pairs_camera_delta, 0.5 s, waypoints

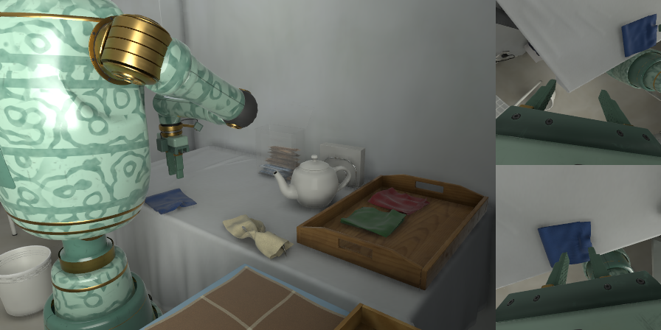R -220 23 1216, 5 95 31, 63 21 -75, 37. L -431 -214 1391, 6 95 32, 2 31 -95, 81. Base. Camera 495, -5 -95 -31

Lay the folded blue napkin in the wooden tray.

R: position x=-29 y=+3 z=+29 rotation rx=+0.4 ry=+0.0 rz=+0.4 grip=-2 | L: position x=+0 y=+0 z=+0
